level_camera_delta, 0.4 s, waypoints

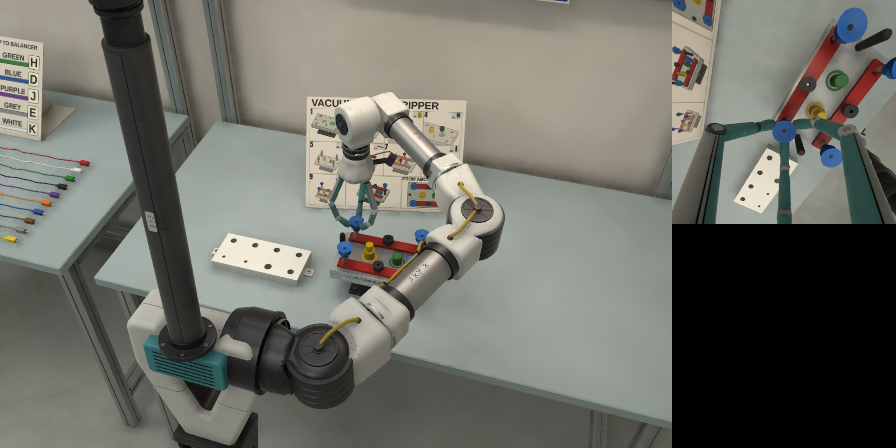R 23 1098 1181, 0 100 0, -30 0 -95, 27, tips 0 -20 198, 18 11 199, -16 11 199. Base. Camera 1246, -2 68 73, 100 2 0

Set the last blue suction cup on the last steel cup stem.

R501501500500500500501t500499500i501501500m499501500 B500500500
